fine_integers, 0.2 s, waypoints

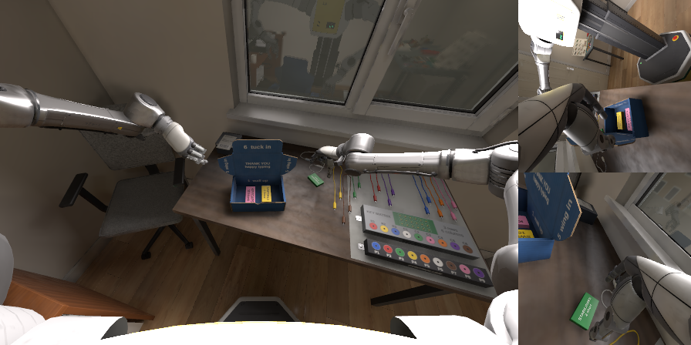R 696 -284 91, 0 0 -100, 86 51 0, 63, tips 10 -3 134, 16 105 136, 7 47 80, -11 43 71. L 618 215 240, 32 -46 -83, 81 58 0, 20, tips 14 -25 134, 17 -76 135, 7 -47 80, -11 -43 72. Base. Head 0 49. Camera 135 0 706, 66 0 -75, 0 -100 0
69592,-28359,9131,-15503,-27288,-62,6310,981,-312,13373,1633,10517,13573,703,4718,8008,-1067,4330,7135,61758,21497,24013,11856,23019,-3651,2021,1438,-2506,13404,1669,-7614,13548,675,-4681,8039,-1059,-4344,7185,0,0,0,-11,8492

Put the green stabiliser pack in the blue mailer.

69486,-28353,4870,-15500,-27283,-57,6302,1030,-296,13381,1639,10511,13577,704,4718,8016,-1067,4362,7054,61754,21510,24013,11858,23020,-3646,1996,1409,-2528,13400,1643,-7619,13507,661,-4667,8018,-1058,-4347,7210,-2,-15,-7,7,8494
